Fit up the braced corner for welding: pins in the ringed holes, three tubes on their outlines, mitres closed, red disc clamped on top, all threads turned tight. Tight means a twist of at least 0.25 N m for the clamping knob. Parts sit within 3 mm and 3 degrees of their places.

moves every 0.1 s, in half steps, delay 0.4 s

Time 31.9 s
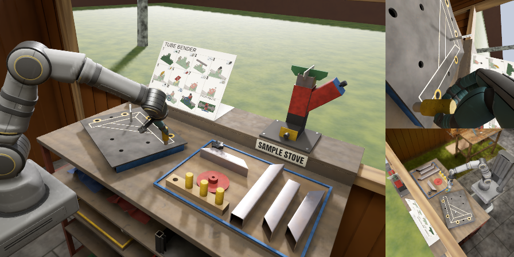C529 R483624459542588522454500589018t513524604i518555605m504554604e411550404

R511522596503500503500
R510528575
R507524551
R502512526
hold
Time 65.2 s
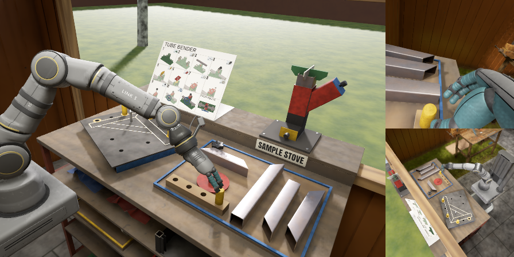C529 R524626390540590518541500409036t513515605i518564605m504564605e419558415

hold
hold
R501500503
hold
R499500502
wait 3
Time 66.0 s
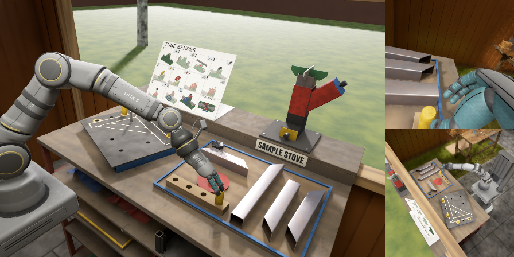C529 R524626390541589518540500408036t513515605i518564605m504564605e419558416

R504504501
R505510504
R511518506
R513526506
R517534507
R517534507501500498500
R513528506
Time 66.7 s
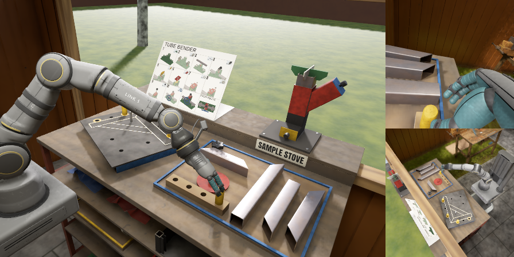C529 R525628391541589518540500408036t513515605i518564605m504564605e420559417

R510520503
R506510502
hold
R499500502
Rt500503500i500497500m500497500
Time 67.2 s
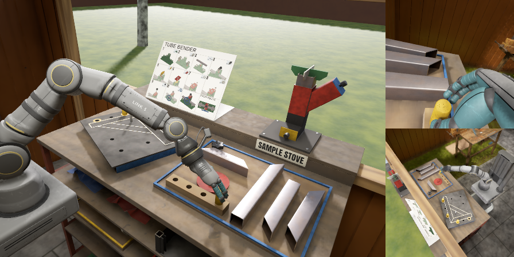C529 R528635392542589518540500408036t513515605i518564605m504564605e424564418

Rt500509500i500492500m500492500
Rt500511500i500489500m500488500
Rt500504500i499498500m500499500
Rt500499500i500498500m500499500
Rt500503499i500497499m500498499
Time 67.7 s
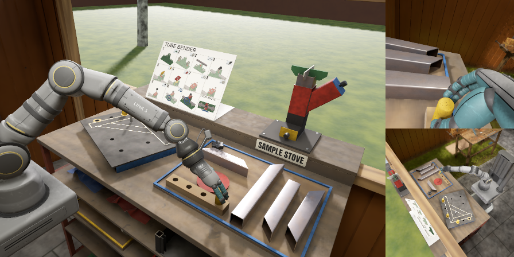C529 R528636392542589518540500408030t513518605i518561605m504561605e425564419

Rt501510497i500492498m500495499
Rt501515496i499490497m500494498
Ri499490497
Rt501514496
hold
hold
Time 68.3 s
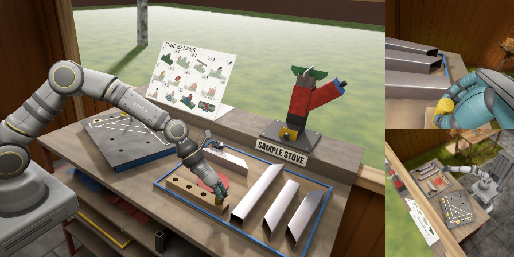C529 R528636392542589518540500408018t513524604i518554605m504555605e425564419

R500490500
R500480500
R500462500
R497450503
R485444514500496500500
R470448528500492500500
R449460549500488500500
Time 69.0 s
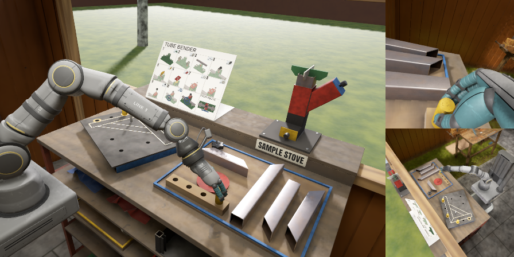C529 R528634392542589518540500408018t512524604i518554605m504555605e424563418

R431472566500484500500
R416482580499480502500
R410486585499478502500
R409492588499478502500
R409494588502478501500
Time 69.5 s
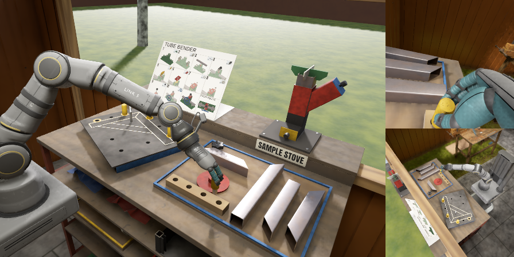C529 R522622399541589520545500411018t512524604i518554605m504555605e412555418

R409498588502478501500
R407500588500478500500
R407500588499478502500
R409500588499478502500
R411500587499478502500
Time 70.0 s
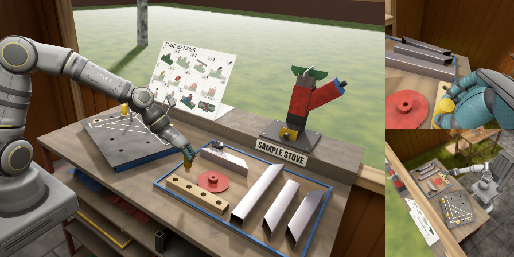C529 R500620419537589527560500420018t512524604i518554605m504555605e394547412

R411498587500476500500
R409496588500476500500
R409498588502478501500
R409498588500478500500
R409498586499478502500
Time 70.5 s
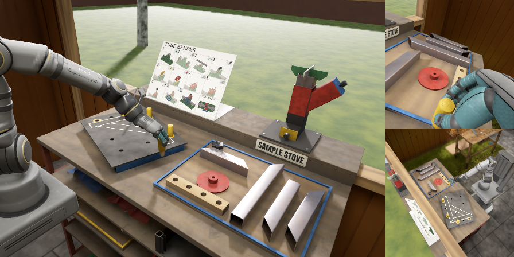C529 R478620440531589533573500432018t512524604i518554605m504555605e392544393

R409498586499478502500
R411500589501478503500
R411500589502478501500
R411498587502478501500
R411498587500476500500
